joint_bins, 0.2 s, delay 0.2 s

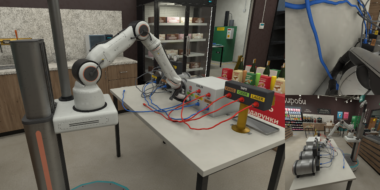R joints -17 52 92 -57 -26 -30, 781 266 841, 79 -7 -60, -14 95 -29, 0, tips 26 54 152, 28 74 154, 9 63 91, -14 60 81, -30 59 74. Torso joints 591. Base. Camera 45 -959 1362, 28 91 -32, 95 -30 -1

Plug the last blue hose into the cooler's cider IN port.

128 126 133 135 127 121 0 128 124 130 127 132 130 128 127 131 128 127 130 128 127 130 128 128 128 128
